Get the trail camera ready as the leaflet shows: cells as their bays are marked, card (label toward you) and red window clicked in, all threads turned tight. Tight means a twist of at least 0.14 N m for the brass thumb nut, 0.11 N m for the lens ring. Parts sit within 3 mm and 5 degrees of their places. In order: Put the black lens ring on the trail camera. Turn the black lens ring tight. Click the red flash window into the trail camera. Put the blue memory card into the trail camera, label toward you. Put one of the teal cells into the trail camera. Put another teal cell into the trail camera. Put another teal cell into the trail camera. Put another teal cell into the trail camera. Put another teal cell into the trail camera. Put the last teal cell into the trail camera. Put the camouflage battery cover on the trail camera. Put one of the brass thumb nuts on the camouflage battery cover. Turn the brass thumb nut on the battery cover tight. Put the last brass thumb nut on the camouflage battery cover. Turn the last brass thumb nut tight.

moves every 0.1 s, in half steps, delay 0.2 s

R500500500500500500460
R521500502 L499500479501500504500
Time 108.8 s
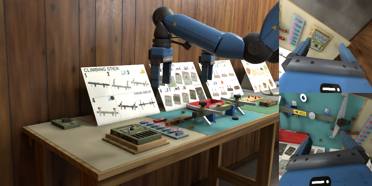C510 R586550621500600500456500410094e648510574 L519540507500600500456500410094e588504474

R554498507500498500500 L497498448504500507500
R585498511503498503500 L495498416503502509500
R607498511506500506500 L494498395503502509500
R616500511507500507500 L496498385501500507500
R614502513507502504500 L494498384498498504500
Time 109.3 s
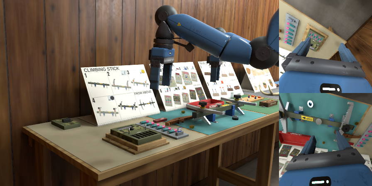C510 R603550623498600502457501410054e660515570 L517540490494600502455499411094e592509465

R597524512500500497500 L494500395497498503500
R572554509492496491500 L494502412497500503500
R548578507492492491500 L496502443
R527590505497488494500 L496500479
R513592502500486497500
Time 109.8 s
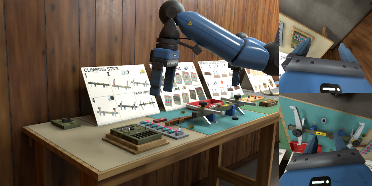C510 R627561625499600500460499409054e673519562 L516540464491600502456497410094e595511456

R507586502500484500500
R504578499501488501500
R501570499
R499560499
R500550500
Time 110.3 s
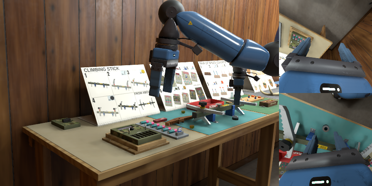C510 R629584626500600500470499405054e675520560 L516540464491600501456497410094e595511455

R500540500
R500528500
R500516500
hold
hold
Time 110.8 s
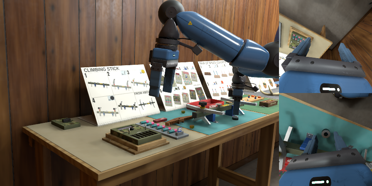C510 R629594625500600500470500405054e674520561 L516540464491600501456497410094e595511456

hold
R500502500
R499516499
R499528499
R499528499
R500520500
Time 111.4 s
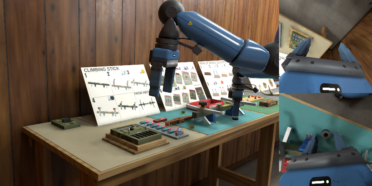C510 R629597625500600500470500405054e674519562 L516540464491600501456497410094e595511456

R501510499
R501502499
hold
R500500500499500499460
R500500500499500499460
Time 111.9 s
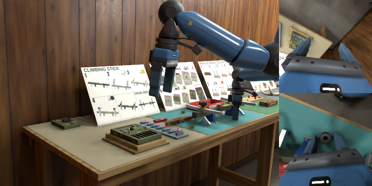C510 R629601625499600500469500405054e673519562 L516540464491600501456497410094e595511456

R500498500500500500460
hold
R501500499500500500460
R501500499500500500467
hold
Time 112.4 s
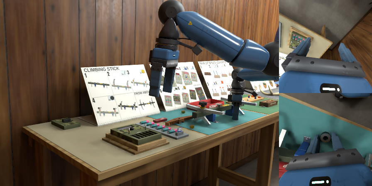C510 R629600625500600500469500405031e673519563 L516540464491600501456497410094e595511456

R500500500
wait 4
R500486500 L515500481498500504500
R500468500 L529500458500500508500
R500452500 L544500436498500510500
R501436499 L554498424498500510500
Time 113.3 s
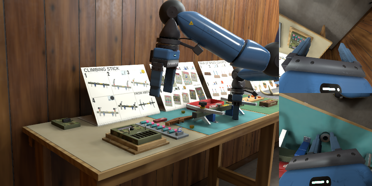C510 R629598625500600500470500405031e674519562 L518540461489599501456496410094e599513454

R501416499 L559498419497500508500
R500402500500498500500 L556500422496498507500
R500402500499486499500 L546502435494496506500
R499408499499472499500 L534500451
R496410496500464500500 L518500475
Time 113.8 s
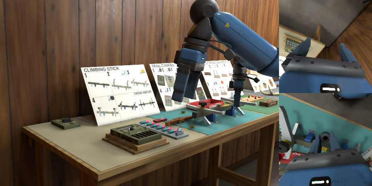C510 R629576625499600500472500404031e675520560 L532540440480598498457490410094e616519449

R493408493503462500500 L504500493
R488408487513460507500
R481414477521456513500
R470438451522446512500
R458462427518436508500
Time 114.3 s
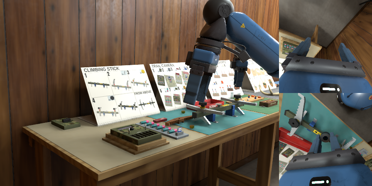C510 R627551623495600507506507400031e676520558 L535540436480598497458488410094e617519448

R451484408513426502500
R446496397509420497500
R443500394506418497500
R443502394504416496500
R445502392507414496500 L500500500
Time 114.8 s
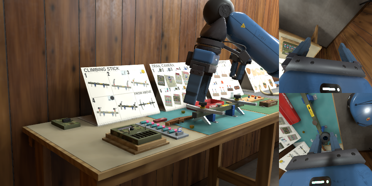C510 R614544599484598513566520428031e682521549 L536540435480598497458488410094e617519448

R446500391507414496500
R446500391506414497500
R445500392506416497500
R445500392507418496500
R446502391507420496500
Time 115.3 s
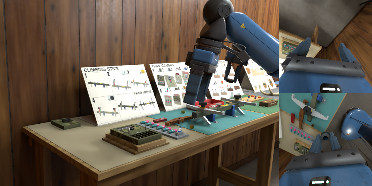C510 R599544570481598506598519500031e679521549 L536540436480598497458488410094e617519448

R446502391506422494500
R446500391506422494500
R446500391506424494500
R448500393506428494500
R448500393506430492500
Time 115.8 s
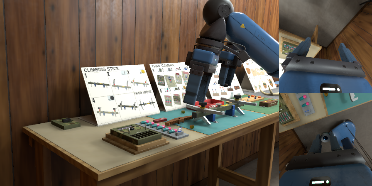C510 R584544540485599499572512569031e664519546 L535540436480598497458488410094e617519448

R448500393506432489500
R450498393505434487500
R450498395505436487500
R453498404504442490500
R461498418503450494500
